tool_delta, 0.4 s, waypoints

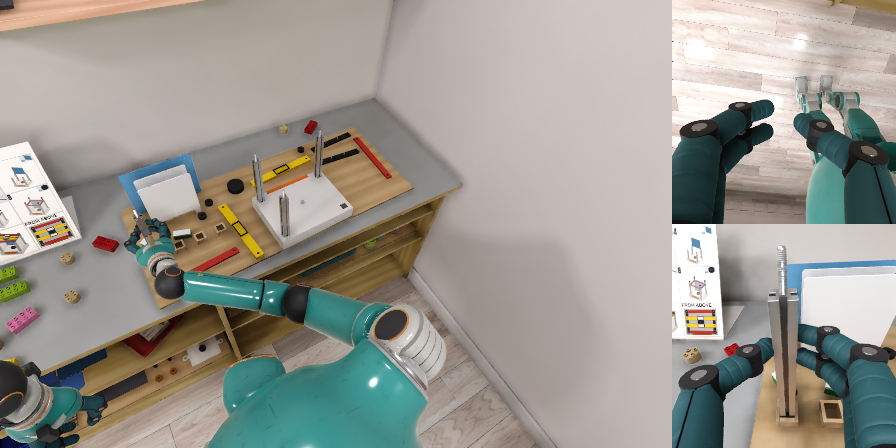R -443 840 592, -57 24 78, 81 0 59, 13, tips 0 -15 144, 12 16 146, -12 16 145. L -377 751 115, 1 100 0, 81 -1 58, 16, tips 0 17 145, 12 -16 147, -12 -17 146. Base. Camera 1001, 6 79 61, 100 -8 0

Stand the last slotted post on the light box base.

R515500496500500500487t500531481i500474488m500475488 L500500500500500500499t500499499i500500500m500500500 B500500500
